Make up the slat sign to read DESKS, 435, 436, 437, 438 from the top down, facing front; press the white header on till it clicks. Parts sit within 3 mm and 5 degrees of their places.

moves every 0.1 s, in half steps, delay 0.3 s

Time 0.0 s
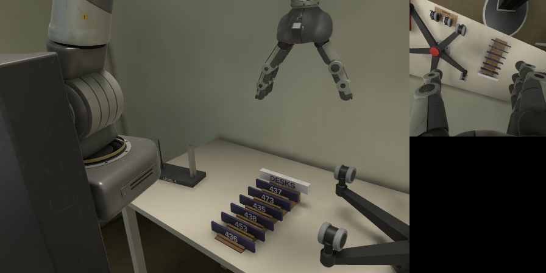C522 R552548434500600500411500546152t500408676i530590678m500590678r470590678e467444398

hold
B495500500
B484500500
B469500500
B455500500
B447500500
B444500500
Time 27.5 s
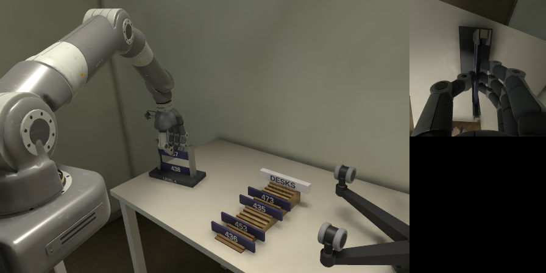C522 R459631548505599509552490585001t500486674i530511677m500511677r470510677e441509459

R499512498
R500506500
hold
hold
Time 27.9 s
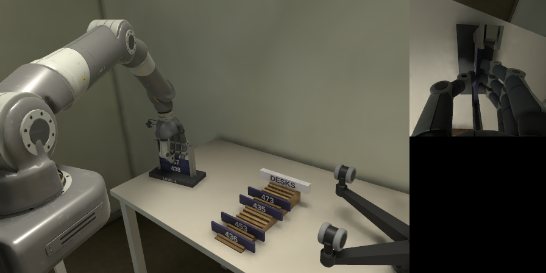C522 R459639548505599509552490584001t500486674i530511677m500511677r470510677e442516460

Rt500527486i500484493m500484493r500485494
Rt500509496i500494498m500494498r500495498
Rt500499500i500501500m500501500r500501500
Rt500498500i500502500m500502500r500502500
Rt500497500i500503500m500503500r500503500
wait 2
Ri500503500m500503500r500502500
Rm500503500r500503500
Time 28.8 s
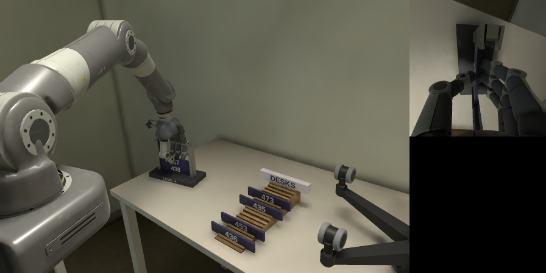C522 R459639548505599509552490584006t500483675i530513678m500513678r470513677e442516460

Rt500499501i500503500m500503500
hold
Rt500498501r500502501
hold
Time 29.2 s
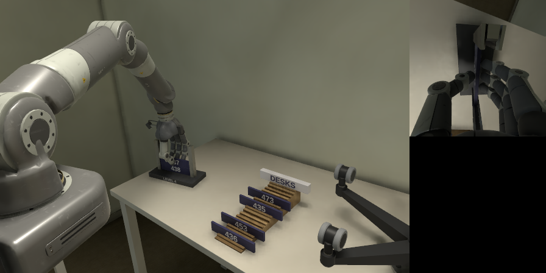C522 R459639548505599509552490585011t500482675i530516678m500516678r470516677e442516460

R500498500
R500488500
R500474497
R500456497
R502440499
R500422500
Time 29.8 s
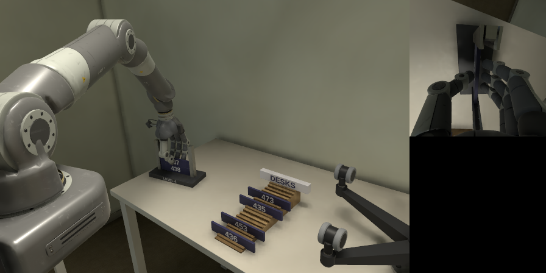C522 R459636548505599509552489585014t500480676i530518678m500517678r470518678e441514460

R502414493
R514422469
R529440439
R540474415500502500500
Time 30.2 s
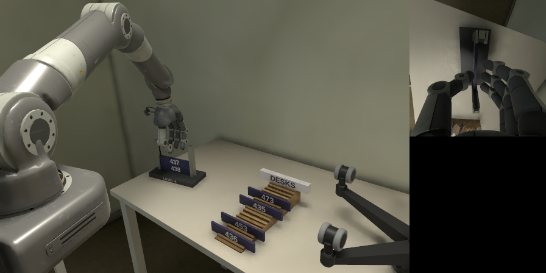C522 R459623548505599510552489584014t500480676i530518678m500517678r470518678e441506458

R544504404502504499500
R545518401500506497500
R543518403500508497500e525454457
R545518401503508498500
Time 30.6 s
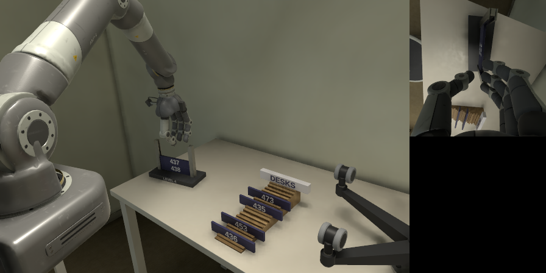C522 R467614531506599511553488584014t500480676i530518678m500517678r470518678e445486447

R546518400503508498500
R543518400503508498500
R542518401502506496500
R545518401502506496500
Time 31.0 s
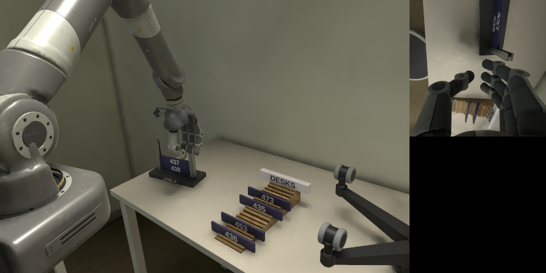C522 R477618509509599513558484580014t500480676i530518678m500517678r470518678e450476437

R546518400503508498500
R546518400503508498500
R545516401503506498500
R545518401502506496500
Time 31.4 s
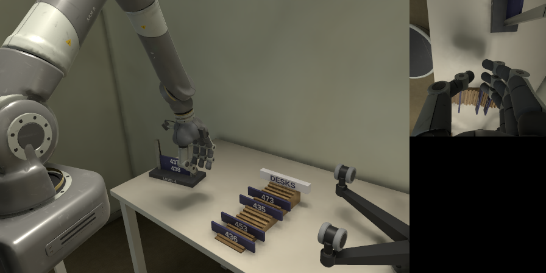C522 R487622487512598515562481576014t500480676i530518678m500517678r470518678e455471430

R545518401503508495500
R545518401505508496500
R543518403503506498500
R539526414502504499500
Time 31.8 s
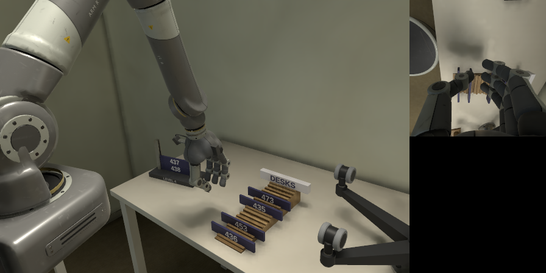C522 R496625468515597517564477573014t500480676i530518678m500517678r470518678e460469424

R531536430502504499500
R520542454
R510542474
R506534488
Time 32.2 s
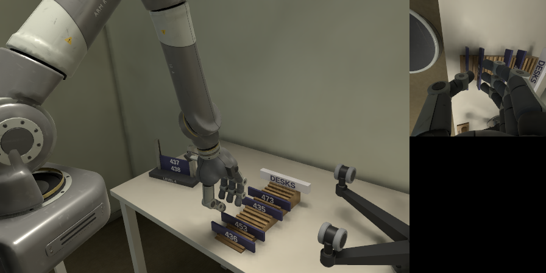C522 R506632447518597519567474569014t500480676i530518678m500517678r470518678e472470415

R502526496
R500516500
R500506500
R500502500
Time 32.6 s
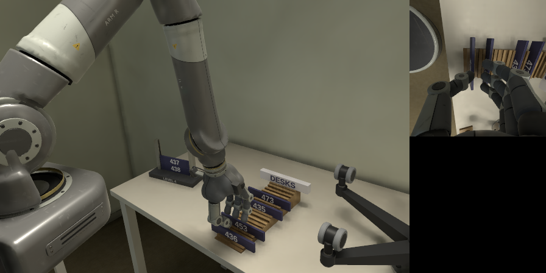C522 R507639443518597519568474569014t500480676i530518678m500517678r470518678e477476417

hold
hold
hold
hold
R497510500
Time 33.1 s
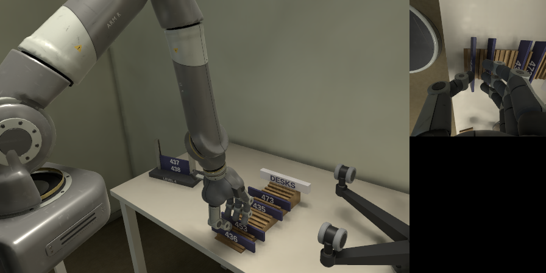C522 R507640443518597519568474569014t500480676i530518678m500517678r470518678e478477418

R496522501500498500500
R496530501
R500530500
R499526498
R498522497
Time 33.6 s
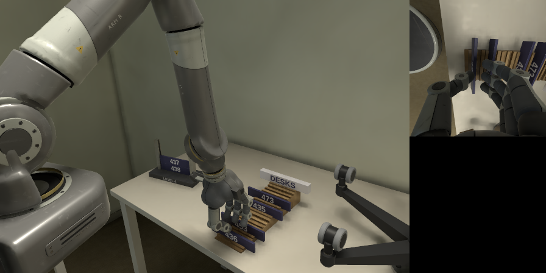C522 R507644444518597519567474570014t500480676i530518678m500517678r470518678e479481421

R499518498
R499514498
R499508498
hold
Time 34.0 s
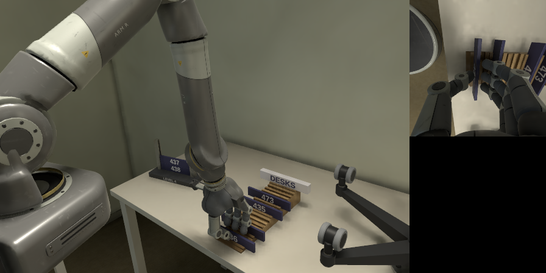C522 R507649443518597519567474570014t500480676i530518678m500517678r470518678e480484423

hold
Rt500504500i500496500m500496500r500495500
Rr500494500
Rt500505500i500495500m500496500
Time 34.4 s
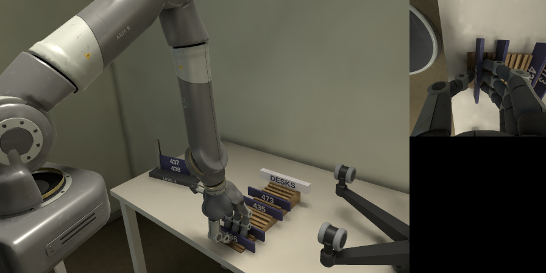C522 R506651443518597519567474570014t500480676i530518678m500517678r470518678e481486424

Rt500505500i500495500m500495500r500494499
Rt500499500i500495500r500494499
Rt500499500i500501500m500499500r500499500
Rt500515493i500493497m500494497r500493497
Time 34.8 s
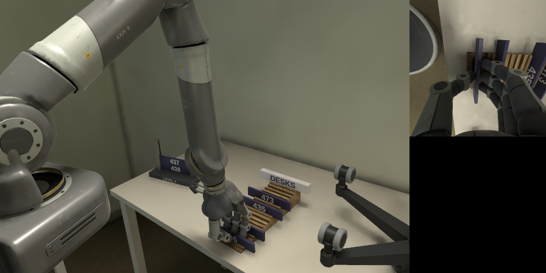C522 R506651443518597519567474570006t500484676i530514678m500514678r470513678e481486424

Rt500531484i500487494m500486494r500487494
Rt500539475i500479490m500480490r500480490
Rt500537477
Ri500479490r500480490
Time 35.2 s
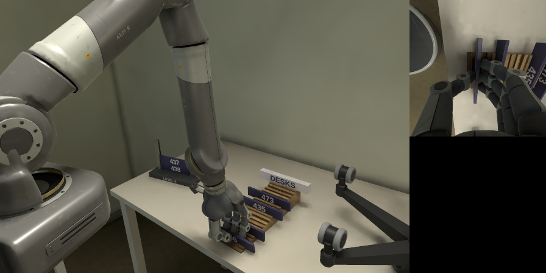C522 R506651443518597519567474570003t500485675i530512678m500511678r470510678e481486424

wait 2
R500492500
R500482500
R500466500
R500452500
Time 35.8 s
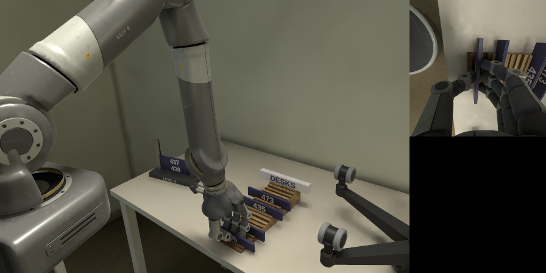C522 R506651443518597519567474570001t500487675i530512678m500511677r470510678e481486424

R500436500498500501500
R498422501498498501500
R497408505497496502500
R495402514497494502500
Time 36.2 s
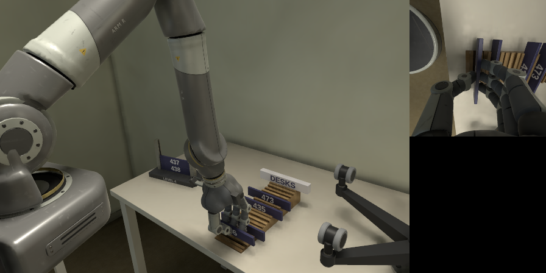C522 R506642443518597519567474570001t500487675i530512678m500511677r470510678e477477418

R489406531497492502500
R480416549495492504500
R472436568495494504500
R463456582495494504500
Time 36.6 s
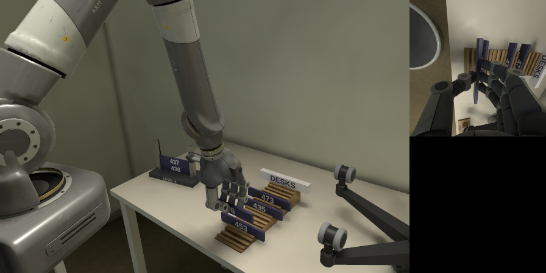C522 R506625445517597518565476572001t500487675i530512678m500511677r470510678e471465408

R459476590497494502500
R460488595497494502500
R459498593498494504500
R458502596498494504500e496524546
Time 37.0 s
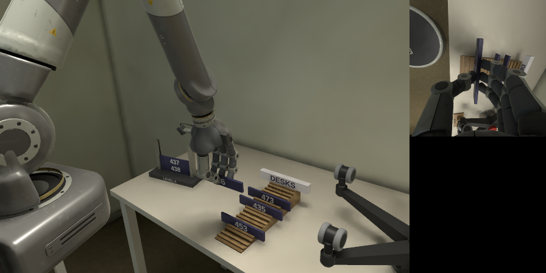C522 R500610458514598516562479576001t500487675i530512678m500511677r470510678e461458406

R458502596497494502500e496528546
R459500593497492502500e491528547
R459500593498492501500e488530550
R459502593500494503500
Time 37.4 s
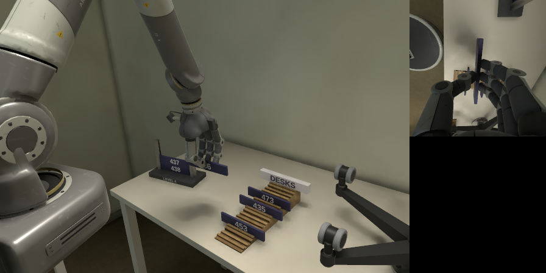C522 R490609479511598514559483579001t500487675i530512678m500511677r470510678e458461416

R459502593498494504500
R459502593497494502500
R457500595498494501500
R457500595498494501500
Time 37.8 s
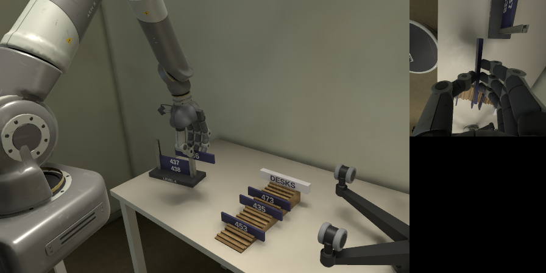C522 R480609502507599511555486582001t500487675i530512678m500511677r470510678e455471430

R459502593
R459502590
R461500584
R467500574
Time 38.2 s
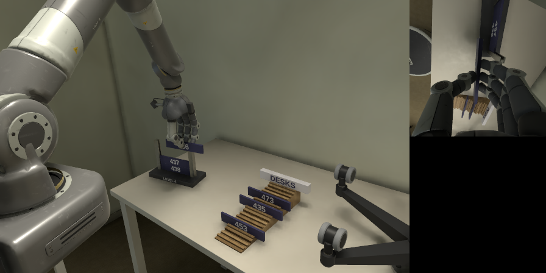C522 R470609523506599509551489585001t500487675i530512678m500511677r470510678e451481441

R474502561503500500500
R480502546
R486500531
R490498523
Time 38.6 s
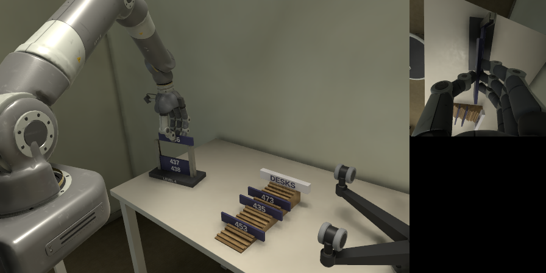C522 R462610540506599509551489585001t500487675i530512678m500511677r470510678e446492450

R495498514
R498500507
hold
Rt500535479i500478490r500479490
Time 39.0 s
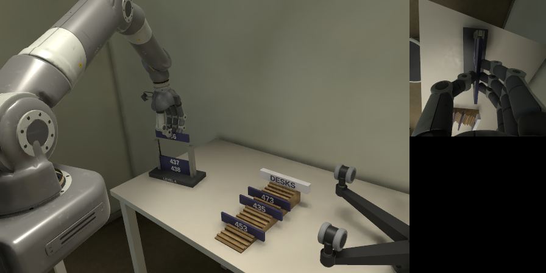C522 R459610547505599510551489585001t500487675i530512678m500511677r470510678e444497453

R500498500
hold
hold
hold
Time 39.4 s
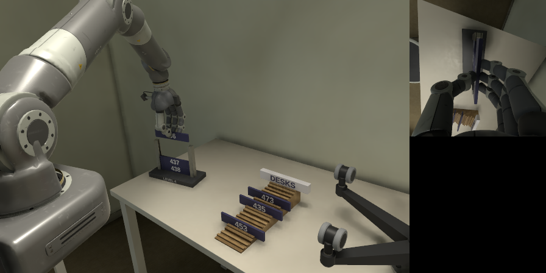C522 R459610547506599510551489585001t500487675i530512678m500511677r470510678e444497453

R502510499502500499500
R502520499
R502524499502500499500
R501524502
R500528500
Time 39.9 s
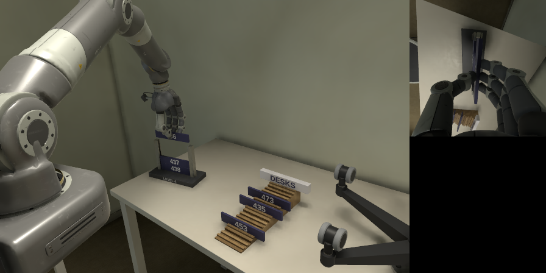C522 R459611547506599511551488585001t500487675i530511678m500511677r470510678e444497453

R500536500
R500550500
R500558500
R500550500
